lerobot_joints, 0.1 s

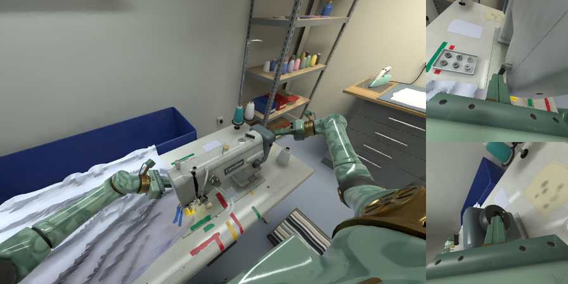R joints 16 46 30 64 118 -98 12, 474 -572 226, 71 49 -51, -2 -70 -71, 0. L joints 62 15 -85 61 -73 46 96, 509 -65 119, 1 -82 -58, -100 -5 5, 0. Torso joints 389. Base. Head -28 42. Camera 123 -42 672, 66 -35 -67, -47 -88 0
{"right_j1.pos": 15.9, "right_j2.pos": 45.7, "right_j3.pos": 30.4, "right_j4.pos": 63.9, "right_j5.pos": 118.0, "right_j6.pos": -98.0, "right_j7.pos": 11.6, "right_grip.pos": 0, "left_j1.pos": 61.6, "left_j2.pos": 14.7, "left_j3.pos": -84.8, "left_j4.pos": 60.8, "left_j5.pos": -72.6, "left_j6.pos": 46.1, "left_j7.pos": 96.3, "left_grip.pos": 0, "t1.pos": 388.6, "forward.pos": 0.0, "left.pos": 0.0, "turn_left.pos": 0.0, "pan.pos": -27.9, "tilt.pos": 41.9}

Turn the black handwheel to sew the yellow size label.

{"right_j1.pos": 20.0, "right_j2.pos": 43.0, "right_j3.pos": 28.0, "right_j4.pos": 55.0, "right_j5.pos": 115.6, "right_j6.pos": -97.4, "right_j7.pos": 3.7, "right_grip.pos": 0, "left_j1.pos": 61.5, "left_j2.pos": 14.4, "left_j3.pos": -84.5, "left_j4.pos": 60.0, "left_j5.pos": -72.3, "left_j6.pos": 46.5, "left_j7.pos": 95.6, "left_grip.pos": 5, "t1.pos": 388.5, "forward.pos": -0.3, "left.pos": 0.1, "turn_left.pos": 0.0, "pan.pos": -27.9, "tilt.pos": 41.9}
